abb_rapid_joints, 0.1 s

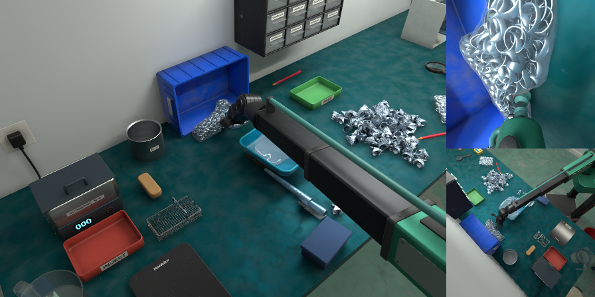R joints -32 80 223 223 17 -43 -122, 898 579 13, 40 49 -77, -42 -65 -64, 40. Torso joints 579. Camera -62 425 798, 73 12 -68, 13 -99 -4
MoveAbsJ [-32.1,79.6,222.6,222.5,17.5,-42.9,-122.5], vmax, fine, tool0;
g_MoveTo 40.0;
Set_torso [578.7];

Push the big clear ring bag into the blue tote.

MoveAbsJ [-32.2,79.1,229.7,229.7,22.5,-37.0,-126.4], vmax, fine, tool0;
